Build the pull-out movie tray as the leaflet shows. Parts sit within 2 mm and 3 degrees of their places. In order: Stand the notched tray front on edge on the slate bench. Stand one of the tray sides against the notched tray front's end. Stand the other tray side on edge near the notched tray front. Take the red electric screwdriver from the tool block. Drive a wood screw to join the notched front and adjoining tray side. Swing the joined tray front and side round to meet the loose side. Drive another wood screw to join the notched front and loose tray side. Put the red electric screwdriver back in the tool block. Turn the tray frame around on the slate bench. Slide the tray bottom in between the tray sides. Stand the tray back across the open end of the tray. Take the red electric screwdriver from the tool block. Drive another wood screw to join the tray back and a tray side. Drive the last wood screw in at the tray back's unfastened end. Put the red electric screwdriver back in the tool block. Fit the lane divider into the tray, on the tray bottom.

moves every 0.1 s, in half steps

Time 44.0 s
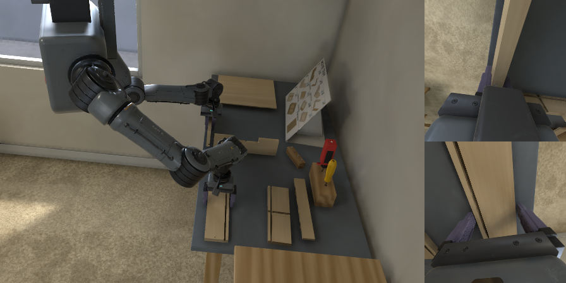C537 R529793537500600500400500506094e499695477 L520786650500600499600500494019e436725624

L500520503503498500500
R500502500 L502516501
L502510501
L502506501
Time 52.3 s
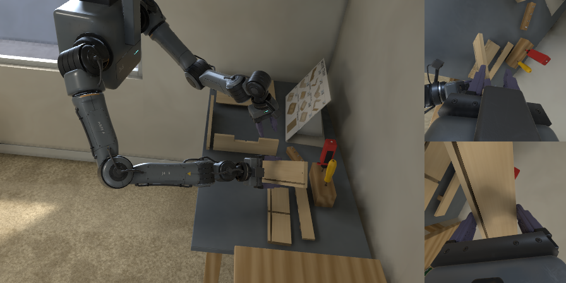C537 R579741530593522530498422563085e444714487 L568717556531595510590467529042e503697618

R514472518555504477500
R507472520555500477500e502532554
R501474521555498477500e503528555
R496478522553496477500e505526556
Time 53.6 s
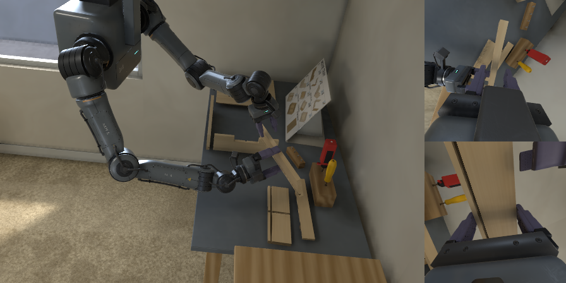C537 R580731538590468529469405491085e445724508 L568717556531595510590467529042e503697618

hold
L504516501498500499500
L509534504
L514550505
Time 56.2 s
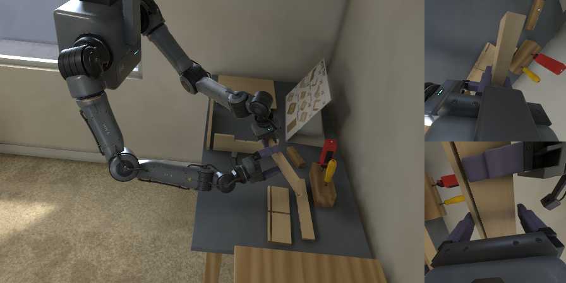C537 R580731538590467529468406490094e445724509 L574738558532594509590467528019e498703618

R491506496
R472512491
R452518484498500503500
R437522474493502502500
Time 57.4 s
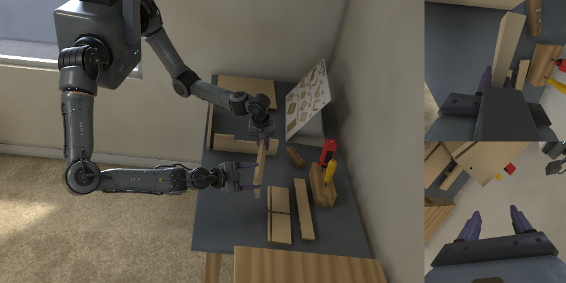C537 R558734514594518531485442580064e422704469 L573758585523597506594480473019e489718635

R474496445422482516500 L501560551509558514500
R473498447428478516500 L501556541508562513500
R472498448432474516500e501424458 L503550530506564512500
R470500450435470516500 L504546518505566514500
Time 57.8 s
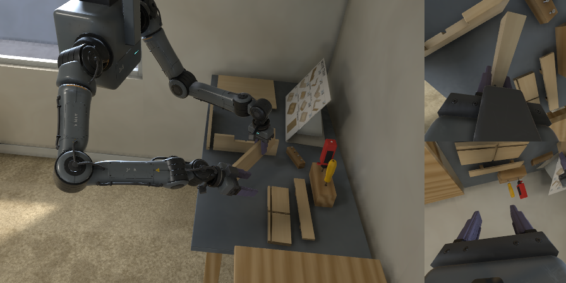C537 R551734502585545527474492596064e422687458 L573771594515599504572492431019e487720637

R472500448438466516500 L505542506505568514500
R471502453444466518500 L505538494504570515500
R471502453448464518500 L506534485502568514500
R471502453451462518500 L507526478499568514500
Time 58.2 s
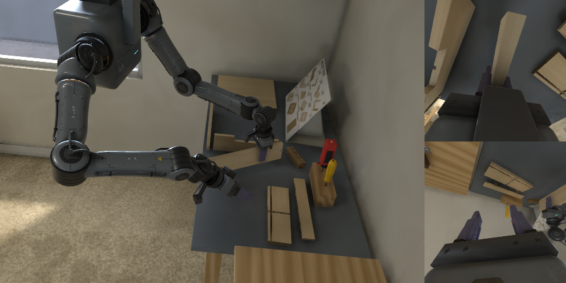C537 R544734491571566523448528581064e424677454 L575781594506600502527500404019e492715635

R469504454455462516500 L505520476499556512500
R470506457459460517500 L503512480497538508500
R468506456461460518500 L500506487499522504500
R469506459464462518500 L501500496500508503500
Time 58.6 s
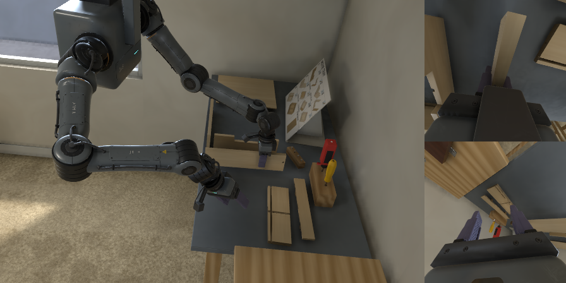C537 R538735481556581518424542549064e427671452 L575784590501600500495500400019e499709632

R470508460469462517500 L501498498
R469510461472462517500
R471510463475462516500
R471510463477462517500
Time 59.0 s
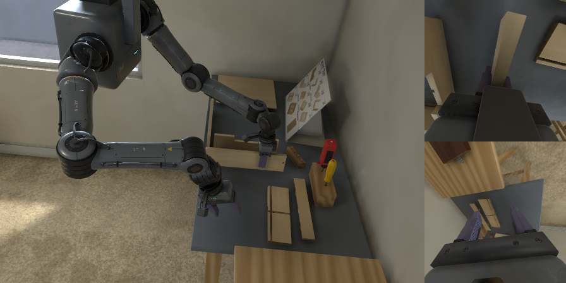C537 R531737472540590513409538515064e430669452 L575784589500600500494500400019e499708631

R471510463478464516500
R469512464481466515500
R470516467484468515500
R471516468486470515500
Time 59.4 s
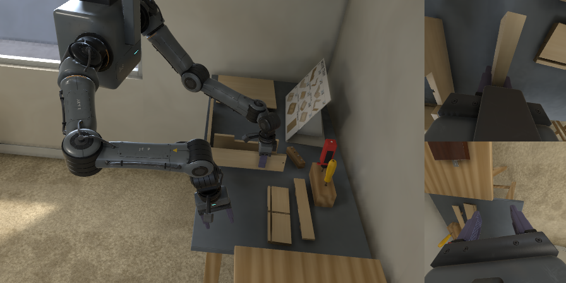C537 R525739465528596509405529488064e433667453 L575784589500600500494500400019e499708631

R471516468489472514500
R471516468490472513500e508486499
R470518470490474513500e504484498
R470518470492478511500e504486498 Le506496502
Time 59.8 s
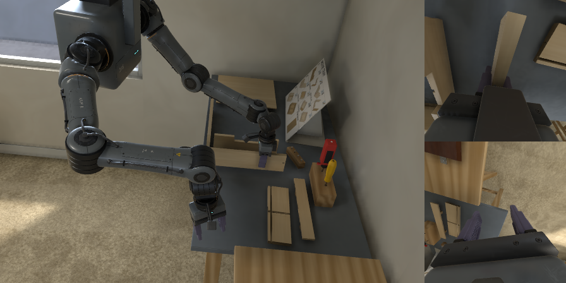C537 R518743458516598505408517465064e435665453 L575784589500600500494500400019e499709631

R471522473493478510500e507486498
R473522472494480511500e500490500
R474522475496482509500e500496500
R473524477497484508500
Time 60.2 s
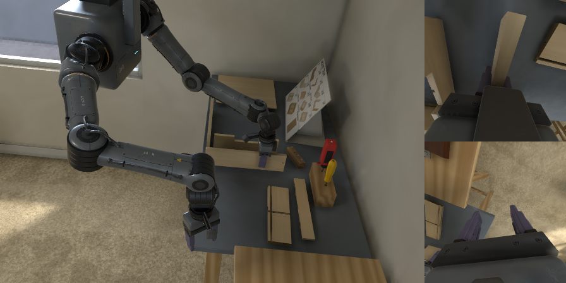C537 R512748452508600502414508450064e436663452 L575784589500600500494500400019e500708632

R473526477497486508500
R471528478497488508500
R475528481496490505500
R475530481498492503500
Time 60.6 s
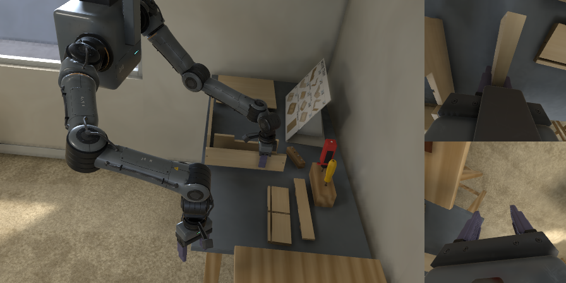C537 R505754446502600500420502441064e435664452 L575784589500600500494500400019e500708632

R473532482500494503500
R475530483499496502500
R480524487499498502500
R487518490
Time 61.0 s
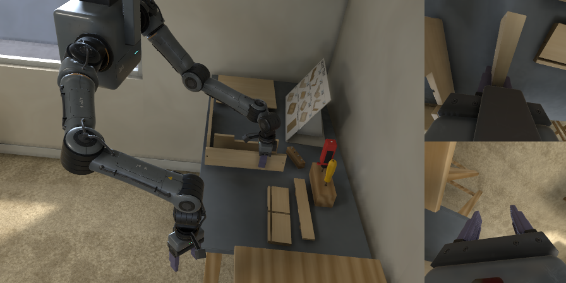C537 R499761443500600500422500438064e432665452 L575784589500600500494500400019e500708632

R494510495
R497504498
hold
hold
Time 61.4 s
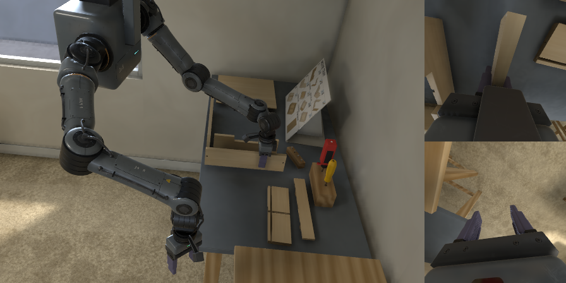C537 R499762442500600500422500438064e432666452 L575784589500600500494500400019e500708632

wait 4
L500496500
hold
hold
hold
L497504500
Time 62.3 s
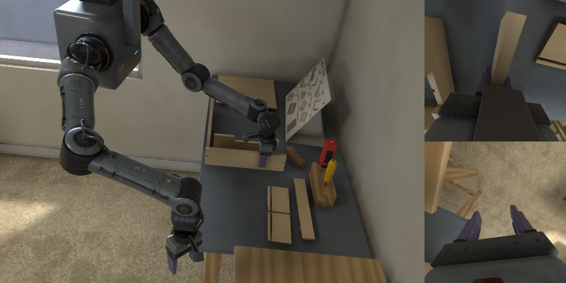C537 R499762442500600500422500438064e432666452 L575784589500600500494500400019e500708632

L497510500
L499518502
L502520501
L500516500
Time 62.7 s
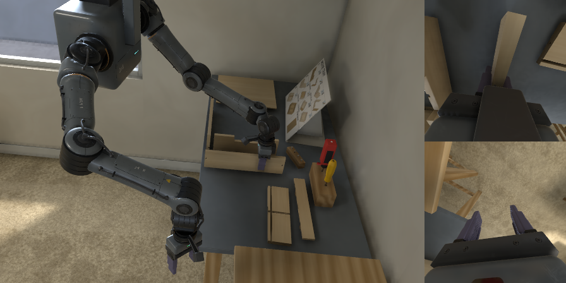C537 R499762442500600500422500438064e432666452 L575788590500600500494500400019e501707631

L499510502
hold
L500500500
hold
hold
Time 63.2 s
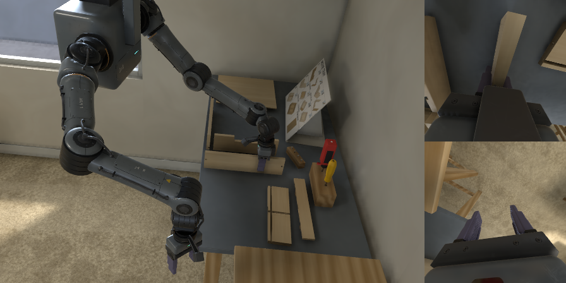C537 R499762442500600500422500438064e432666452 L575790590500600500494500400019e501707631

L500498500502500501523
hold
hold
hold
hold
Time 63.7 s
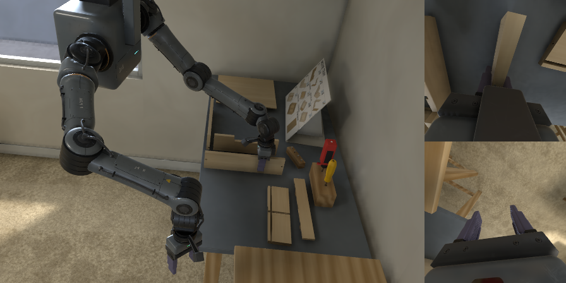C537 R499762442500600500422500438064e432666452 L575790590500600501494501400019e501706631

hold
hold
hold
hold
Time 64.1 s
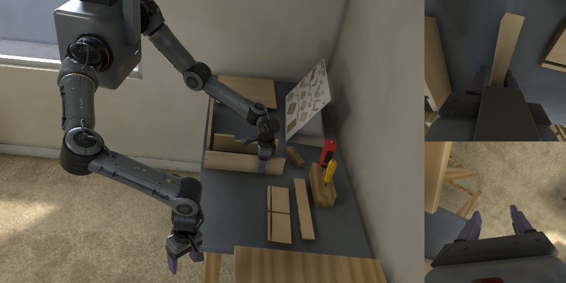C537 R499762442500600500422500438064e432666452 L575789590500600501494501400042e501706631

hold
R503498500 L500496500
R514486501 L500480500
R526474499 L500462500
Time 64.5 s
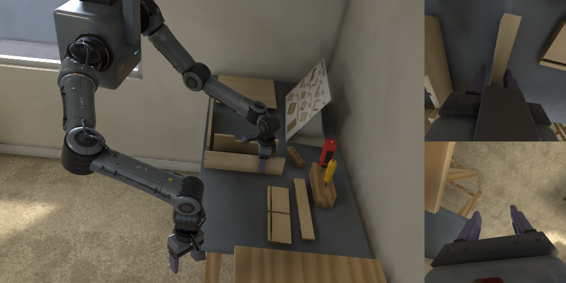C537 R501760442500600500422500438064e433666452 L575786590500600501494501400042e501707631

R520480500 L502438501
R506492499 L500418500
R498500499 L498412499
L500422500
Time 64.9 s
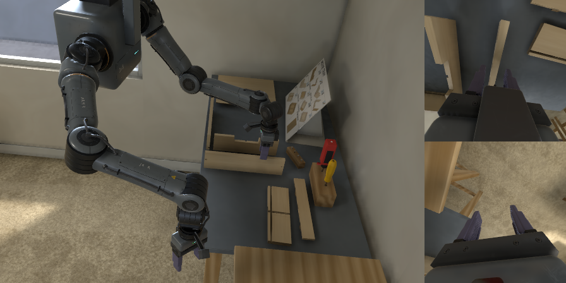C537 R502758442500600500422500438064e434665452 L575769590500600500494500400042e497710631

L500440500
L500462500
L500484500
L500496500
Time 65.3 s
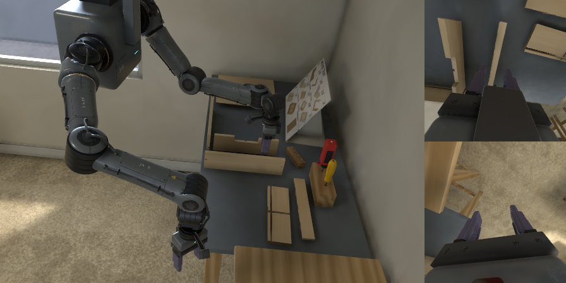C537 R502758442500600500422500438064e435665452 L575762590500600501494501400042e496710629

hold
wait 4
L500502500
hold
L500500500
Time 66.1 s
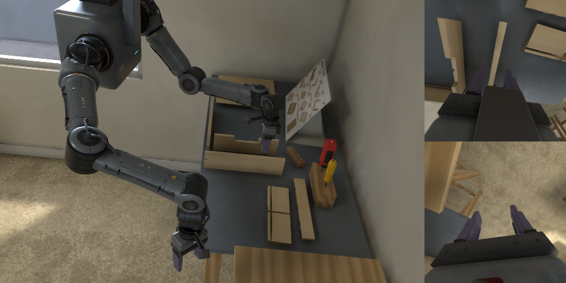C537 R502758442500600500422500438064e435665452 L575762590499600501494501400042e496710629

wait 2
B500500502
B500500508
R499500502 L500500500 B500500517
B500500526
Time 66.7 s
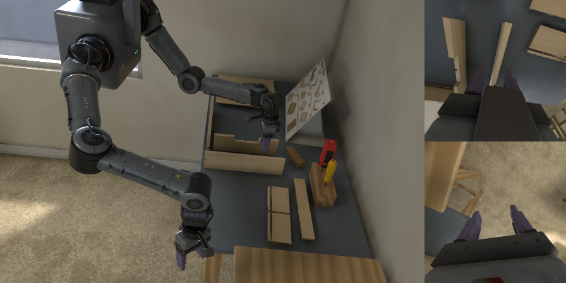C537 R506758444500600500423500436064e438665453 L575762593499600501497501400042e496710630

B500500535
B500499543
B500499550
B500500556
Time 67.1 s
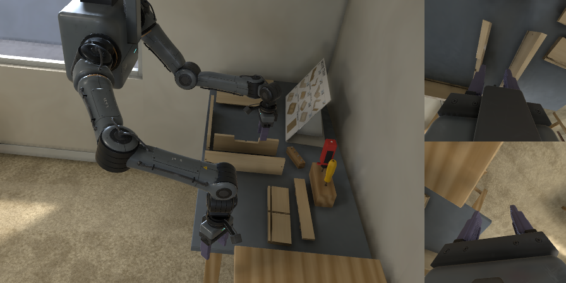C537 R524758456500600500432500427064e456665456 L574762613499600500510501400042e490710640

B499500562
B499500568
B500500572
B500500576
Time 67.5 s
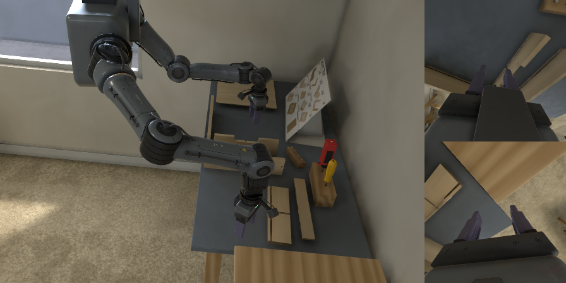C537 R550758481500600500449500414064e483665467 L567762645499600500530501405042e479710654

B500500578
B500499580
B500499580
B499500580
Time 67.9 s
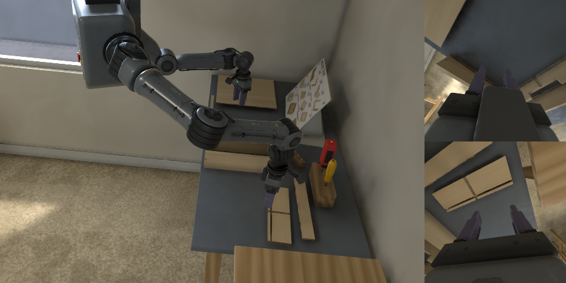C537 R572758512500600500468500405064e513665487 L553762676499600500550500413042e463710667

B499500578
L497500500500500500500 B500500576
B500500573
B500499568
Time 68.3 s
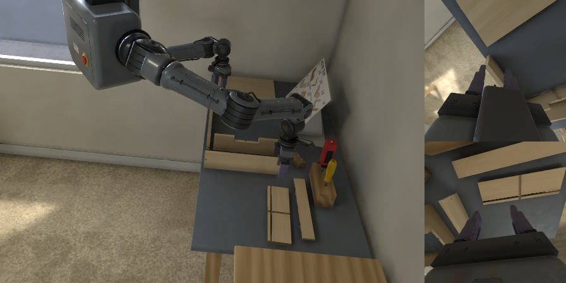C537 R588758556500600500494500400064e535665512 L526762708500600500571500429042e445710675

B500499563
B500500557
B500500551
B500500544
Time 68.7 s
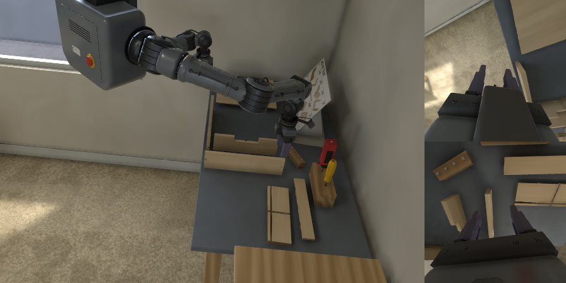C537 R592758584500600500510500401064e548665535 L507762724500600500581500442042e430710679

R501500498 B500500535
B500500527
B500500519
B500500510
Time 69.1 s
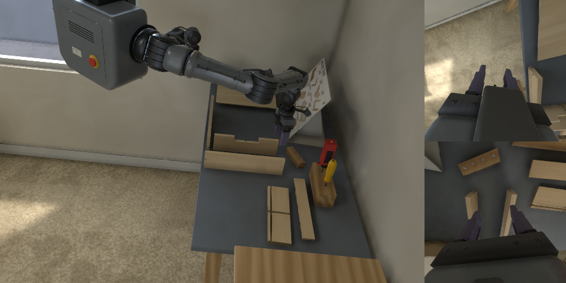C537 R592758603500600500521500402064e553665547 L492762733500600500587500451042e423710680

hold
hold
B500500500
R499510502e500510500 L500510500e500510500
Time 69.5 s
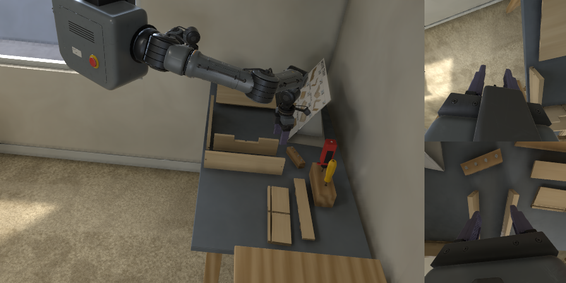C537 R593758603500600500522500402064e553665547 L492762733499600500587500451042e422710680

R499526502e500526500 L499526502e500526500
R498540499e500538500 L498540499e500538500
R500540497e500542500 L498540499e500542500
R500532500e500536500 L500532500e501536498
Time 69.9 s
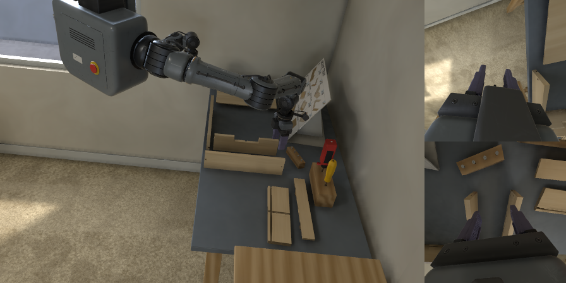C537 R592766603500600500522500402064e553672547 L491769733499600500587500451042e422717680

R502518501e500520500 L502518501e501520498
hold
hold
hold
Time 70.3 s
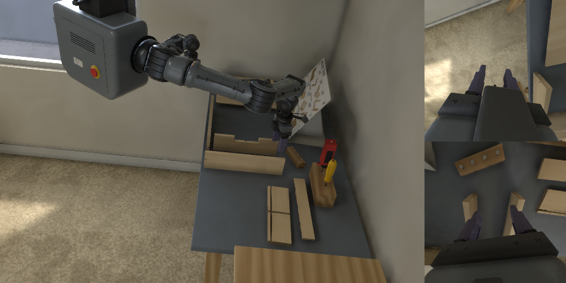C537 R593768604500600500522500402064e553675547 L492772734499600500587500451042e422720680

hold
hold
R502498501
R510494507501500496500
R524488515503498492500
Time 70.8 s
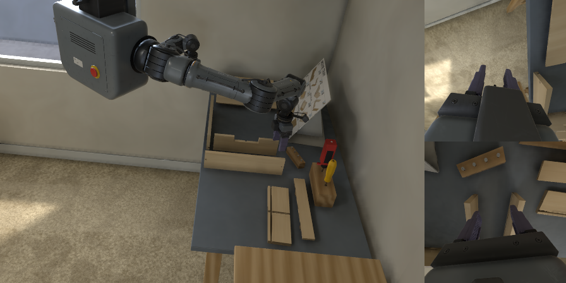C537 R594767605502600501522500402064e553675547 L492772734499600500587500451042e422720680

R537480523506498489500
R551468532506498485500e504502515
R561460539506498479500e501508516
R570452540507498478500e501508518
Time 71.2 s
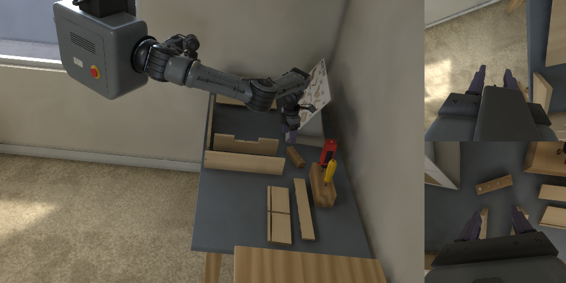C537 R606760612515599505524502403064e554675550 L492772734499600500587500451042e422720680

R577444541508500476500e501508521
R585436537508502473500e503504525
R586430533506504472500e502504527
R585426527505508474500e501504528
